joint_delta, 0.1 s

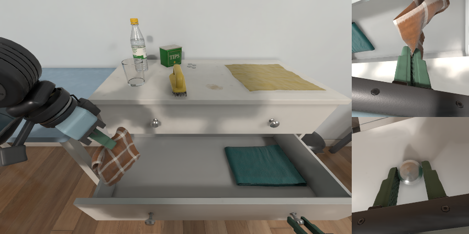R joints 32 91 -62 134 -46 -53 122, 373 -396 570, 83 1 -56, -1 100 1, 34. L joints 110 46 -46 126 90 -101 43, 472 166 848, 20 -31 -93, 54 83 -17, 3. Torso joints 202. Base. Head 0 40. Camera 263 0 1107, 77 0 -64, 0 -100 0

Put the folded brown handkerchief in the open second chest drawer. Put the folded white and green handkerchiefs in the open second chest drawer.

R493508493503490495511466 L500500500500500500501497 B500500500
